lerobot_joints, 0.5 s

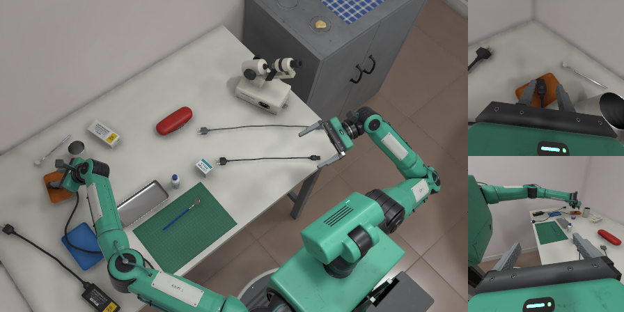R joints -9 54 37 138 127 -68 138, 363 -266 265, 28 93 -22, 96 -25 14, 110. L joints 87 26 -99 49 -135 58 74, 919 376 72, 64 43 -63, 55 -84 -2, 43. Torso joints 532. Base. Camera 20 494 1651, 31 -35 -88, -68 -73 5
{"right_j1.pos": -9.0, "right_j2.pos": 54.1, "right_j3.pos": 36.9, "right_j4.pos": 138.3, "right_j5.pos": 127.0, "right_j6.pos": -67.8, "right_j7.pos": 138.3, "right_grip.pos": 100, "left_j1.pos": 86.6, "left_j2.pos": 26.2, "left_j3.pos": -98.8, "left_j4.pos": 48.9, "left_j5.pos": -135.3, "left_j6.pos": 58.0, "left_j7.pos": 74.5, "left_grip.pos": 39, "t1.pos": 532.3, "forward.pos": 0.0, "left.pos": 0.0, "turn_left.pos": 0.0}

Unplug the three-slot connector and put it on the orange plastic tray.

{"right_j1.pos": -9.3, "right_j2.pos": 53.7, "right_j3.pos": 36.7, "right_j4.pos": 138.3, "right_j5.pos": 126.6, "right_j6.pos": -67.9, "right_j7.pos": 137.9, "right_grip.pos": 100, "left_j1.pos": 92.0, "left_j2.pos": 30.0, "left_j3.pos": -98.5, "left_j4.pos": 59.6, "left_j5.pos": -134.0, "left_j6.pos": 65.7, "left_j7.pos": 75.6, "left_grip.pos": 39, "t1.pos": 535.7, "forward.pos": 0.0, "left.pos": 0.0, "turn_left.pos": 0.0}
